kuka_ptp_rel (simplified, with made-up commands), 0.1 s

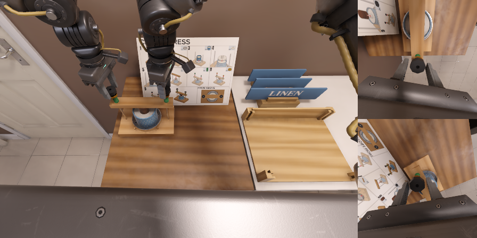R joints 121 -13 -123 89 -50 31 -62, 486 58 227, 0 0 -100, -97 24 0, 45. L joints 117 34 -117 116 -71 15 67, 481 248 225, 0 0 -100, -98 21 0, 45. Torso joints 816. Base. Camera 119 2 636, 52 1 -85, 2 -100 0

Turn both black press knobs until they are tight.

R: PTP_REL {A1 -0.39, A2 0.00, A3 0.24, A4 -0.34, A5 -0.56, A6 -0.03, A7 -12.38}
L: PTP_REL {A1 -0.44, A2 0.15, A3 0.53, A4 -0.12, A5 -0.43, A6 -0.12, A7 11.83}
SET_torso({t1 0.8})
